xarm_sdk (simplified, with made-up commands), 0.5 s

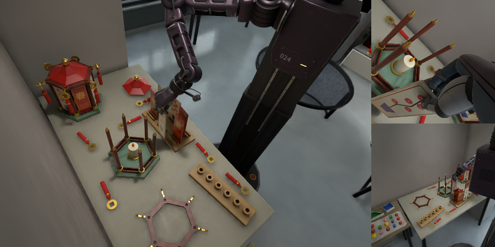R 371 -345 238, -8 -15 -98, 89 -46 0, 1, tips 13 31 104, 20 45 105, 5 44 105, -8 35 47, -18 35 43. Base. Camera 853 -21 910, -57 -25 -78, -54 83 12
arm.set_servo_cartesian([371.2, -344.8, 238.1, -179.9, 10.0, 62.9])
arm.set_gripper_position(11)
arm.move_thumb(12.7, 31.1, 104.5)
arm.move_index(20.2, 45.2, 105.3)
arm.move_middle(4.7, 44.4, 105.3)
arm.move_ring(-8.2, 35.2, 47.3)
arm.move_little(-18.0, 34.6, 43.0)
base.move(0.0, 0.0, 0.0)

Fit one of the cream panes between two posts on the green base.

arm.set_servo_cartesian([439.1, -349.9, 214.9, -179.9, 10.2, 64.4])
arm.set_gripper_position(0)
arm.move_thumb(13.5, 41.4, 101.1)
arm.move_index(19.1, 40.5, 103.4)
arm.move_middle(4.5, 38.7, 102.5)
arm.move_ring(-8.3, 34.5, 48.0)
arm.move_little(-17.7, 34.6, 43.0)
base.move(0.1, 0.0, 0.0)
